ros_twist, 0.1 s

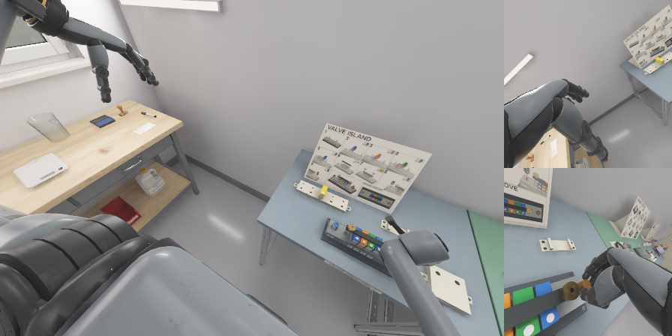R 535 -324 86, 0 0 -100, 62 -79 0, 15, tips 15 32 123, 25 65 124, 6 61 124, -13 40 61. L 331 511 552, 0 0 -100, -100 0 0, 96, tips 17 13 122, 29 -106 123, 6 -107 125, -18 -107 121. Base. Camera 120 43 719, 58 34 -74, 51 -86 0

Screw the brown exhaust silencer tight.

right_twist: {linear: {x: 0.006, y: -0.006, z: -0.004}, angular: {x: 0.04, y: 0.00, z: 2.14}}
right_gripper: {position: 0.017}
right_thumb: {thumb_x: 0.007, thumb_y: -0.017, thumb_z: 0.009}
right_index: {index_x: 0.001, index_y: 0.018, index_z: 0.000}
right_middle: {middle_x: 0.000, middle_y: 0.000, middle_z: 0.000}
right_ring: {ring_x: 0.000, ring_y: 0.000, ring_z: 0.000}
left_twist: {linear: {x: 0.000, y: 0.000, z: 0.000}, angular: {x: 0.00, y: 0.00, z: 0.00}}
left_gripper: {position: 0.096}
left_thumb: {thumb_x: 0.000, thumb_y: 0.000, thumb_z: 0.000}
left_index: {index_x: 0.000, index_y: 0.000, index_z: 0.000}
left_middle: {middle_x: 0.000, middle_y: 0.000, middle_z: 0.000}
left_ring: {ring_x: 0.000, ring_y: 0.000, ring_z: 0.000}
cmd_vel: {linear: {x: 0.000, y: 0.000}, angular: {z: 0.00}}
